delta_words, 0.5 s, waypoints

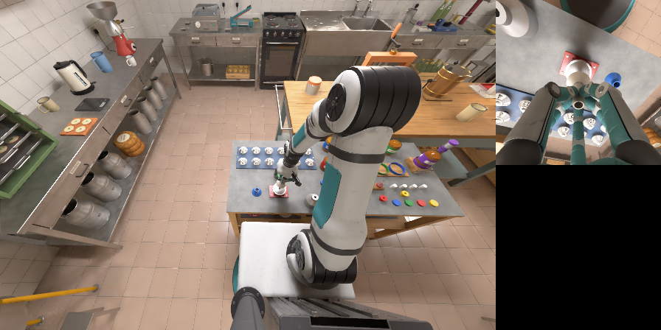R 189 772 427, 0 100 0, -83 0 55, 15, tips 0 -15 146, 15 -5 145, 9 13 146, -9 13 146, -14 -5 146. Base. Camera 929, 0 83 55, 100 0 0

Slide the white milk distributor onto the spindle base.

R down 60 away 1 tipaway 0 close 15t500504498i496502498m498495497r503495497l504502497 B500500500
